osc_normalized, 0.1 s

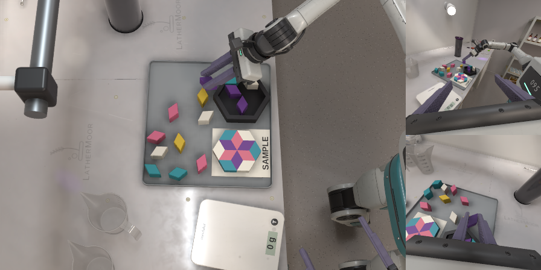R 569 -365 1011, 64 4 -77, 7 -100 0, 25. L 345 96 1184, 23 -91 -36, -88 -35 33, 128. Camera 635 259 2414, -3 -32 -95, -100 8 0

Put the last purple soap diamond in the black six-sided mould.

[-0.059, 0.002, 0.002, -0.004, 0.011, 0.123, 0.68, 0.000, 0.000, 0.000, 0.000, 0.000, 0.000, -1.00]
